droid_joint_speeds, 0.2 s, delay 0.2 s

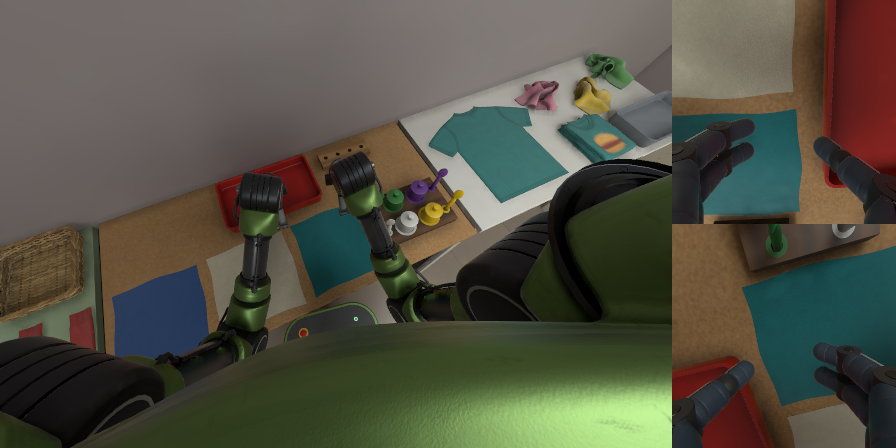R joints -18 -1 132 -12 -92 -166, 451 -126 152, 1 -1 -100, -100 1 -1, 51, tips 0 -35 145, 12 33 146, -12 34 146. L joints -28 2 128 -18 -94 -159, 451 64 152, 0 1 -100, 100 0 0, 51, tips 0 35 146, 12 -34 147, -12 -34 147. Torso joints 612. Base. Camera 91 -15 795, 40 -10 -91, -25 -97 0

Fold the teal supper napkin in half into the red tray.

[0.00, 0.01, -0.01, 0.00, 0.00, 0.00, 0.59, 0.000, 0.000, 0.000, 0.000, 0.000, 0.000, 0.000, 0.000, 0.000, 0.01, 0.01, -0.01, 0.01, 0.00, 0.00, 0.59, 0.000, 0.000, 0.000, 0.000, 0.000, 0.000, 0.000, 0.000, 0.000, 0.000, -0.009, -0.203, 0.28]
